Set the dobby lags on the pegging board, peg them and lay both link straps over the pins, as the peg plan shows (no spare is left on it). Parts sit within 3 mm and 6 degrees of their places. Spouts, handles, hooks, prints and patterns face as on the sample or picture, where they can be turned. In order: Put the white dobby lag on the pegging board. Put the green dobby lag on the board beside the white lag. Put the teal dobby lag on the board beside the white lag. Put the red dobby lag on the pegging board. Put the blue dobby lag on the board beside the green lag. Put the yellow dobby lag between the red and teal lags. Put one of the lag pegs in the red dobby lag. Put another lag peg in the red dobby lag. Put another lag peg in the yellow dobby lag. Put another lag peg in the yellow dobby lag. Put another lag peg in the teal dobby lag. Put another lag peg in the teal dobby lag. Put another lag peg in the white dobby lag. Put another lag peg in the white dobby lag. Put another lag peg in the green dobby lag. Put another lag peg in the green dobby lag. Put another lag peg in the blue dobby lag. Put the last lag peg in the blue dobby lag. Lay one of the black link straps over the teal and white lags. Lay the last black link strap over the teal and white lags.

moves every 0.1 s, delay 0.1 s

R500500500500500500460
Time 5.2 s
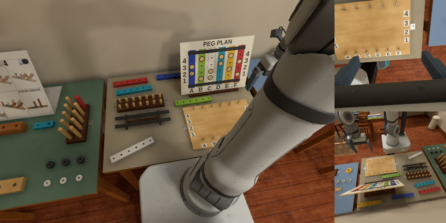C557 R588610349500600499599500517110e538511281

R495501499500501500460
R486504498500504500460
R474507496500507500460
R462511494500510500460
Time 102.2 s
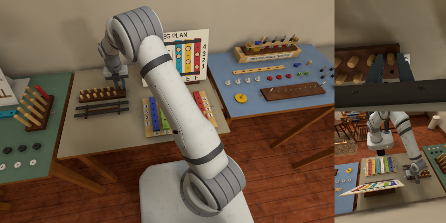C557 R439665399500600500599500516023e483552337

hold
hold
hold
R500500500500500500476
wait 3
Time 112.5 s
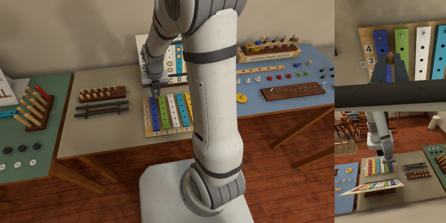C557 R493650371499600500599501516012e515521314

R556500485
R556500486500500499500
R555501486
R553505486
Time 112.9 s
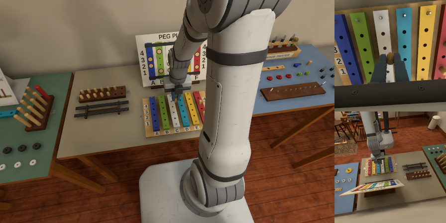C557 R516650365499600500599501516012e525518309

R549510487
R535515491
R519517496
R507511499
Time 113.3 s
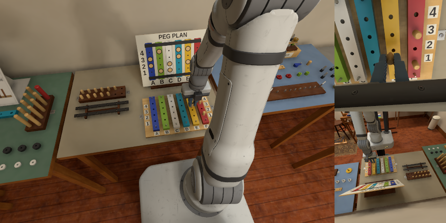C557 R531656361499600500599501516012e531519311

R502504500
hold
hold
hold
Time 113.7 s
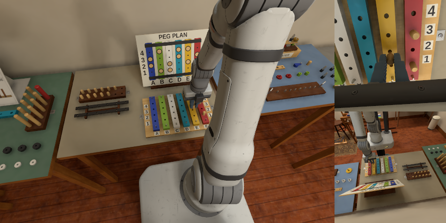C557 R532657361500600500599500516012e531519312

hold
R499502500
R499504501
R500507501
R500508500
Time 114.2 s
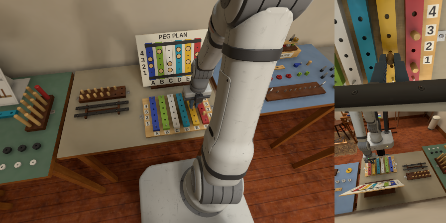C557 R531658361500600500599500516012e531520313

R500509499
R500510499
R500512499
R500513499
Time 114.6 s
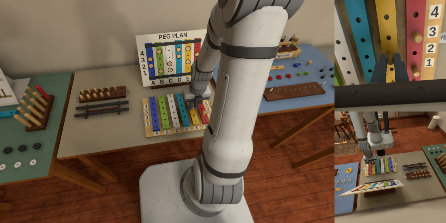C556 R532661361500600500599500516012e531521316

R500511499
hold
R500507499500500500500
hold
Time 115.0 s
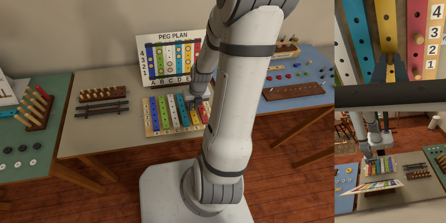C556 R532662361500600500599500516012e531521317

hold
R500504499
R500501499499500500510
R500500499499500500507
hold
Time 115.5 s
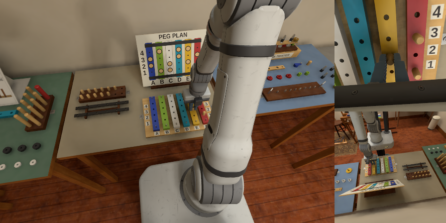C557 R532662361500600500599500516018e531521317

hold
R500498500
R500491500
R497484501500500500504
